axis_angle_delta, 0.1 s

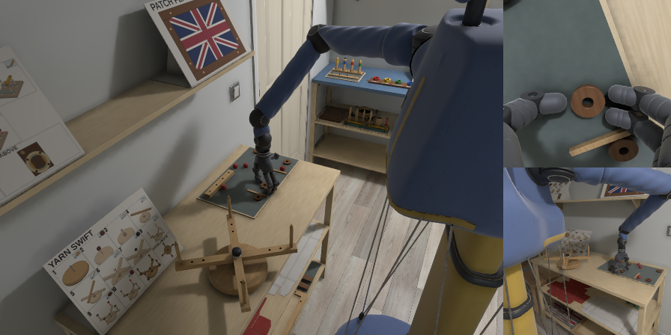R 661 -355 10, -1 0 -100, -74 67 0, 47, tips 0 -36 158, 15 34 160, -15 34 160. Base. Camera 282 994 1112, 25 -78 -58, -96 -28 -4

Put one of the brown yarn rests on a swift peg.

position: 0.0 0.0 -0.4; rotation: -0.76 0.20 -0.62 0.1; gripper: 3.9; thumb: 0.0 0.4 0.0; index: 0.0 -0.4 0.0; middle: 0.0 -0.4 0.0
base: 0.0 0.0 0.0
